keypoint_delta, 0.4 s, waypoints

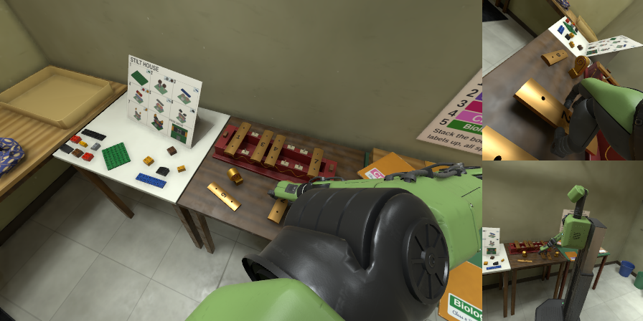R 155 745 373, 7 98 17, -86 -2 51, 23, tips 17 20 107, 19 72 108, 6 45 63, -10 42 56. Base. Head -46 53. Camera 768, 0 80 60, 100 0 0

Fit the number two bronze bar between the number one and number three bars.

R429409568512492518537497502t502521492i502481491m500500500r500500500 B500500500
